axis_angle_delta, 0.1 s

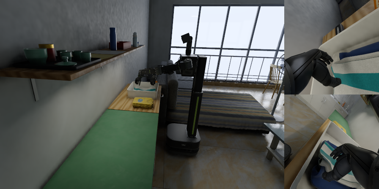R 442 -77 894, 1 0 -100, 19 98 0, 52, tips 13 7 104, 17 72 105, 3 72 105, -11 72 102, -23 73 91. L 649 -50 886, 9 16 -98, -53 84 9, 53, tips 12 -7 104, 18 -72 105, 3 -72 105, -11 -71 102, -24 -74 91. Base. Camera 279 1963 1500, 15 -93 -35, -99 -16 2

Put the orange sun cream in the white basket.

right position: -0.5 -0.3 -0.1; rotation: -0.94 0.21 0.29 3.9; gripper: 5.2; thumb: 0.0 0.0 0.0; index: 0.0 0.1 0.0; middle: 0.0 0.0 0.0; ring: -0.1 0.0 0.0; little: 0.0 -0.1 0.0
left position: 0.0 0.9 -0.4; rotation: 0.78 0.54 0.32 0.9; gripper: 5.3; thumb: 0.0 0.0 0.0; index: 0.0 0.0 0.0; middle: 0.0 0.0 0.0; ring: 0.0 0.0 0.0; little: 0.0 0.0 0.0
base: 0.0 0.0 0.0
